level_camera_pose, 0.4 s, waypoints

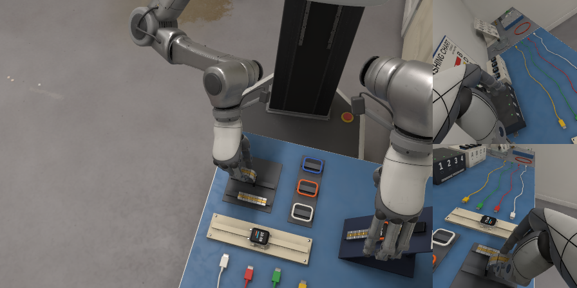R 59 1076 515, 37 92 -12, -34 2 -94, 6, tips 16 35 134, 17 67 136, 7 48 68, -11 47 60. L 253 784 292, 0 100 0, 17 0 99, 104, tips 9 10 133, 25 -112 135, 6 -113 135, -11 -113 131. Camera 1155, -1 88 48, 100 1 0
R515769379537592488466502406006t500500500i500500500m500500500r500500500 L563696323500600500517500599104t500500500i500500500m500500500r500500500

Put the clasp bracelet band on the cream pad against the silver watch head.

R526764360537592489466502406000t501509497i501490497r500499500
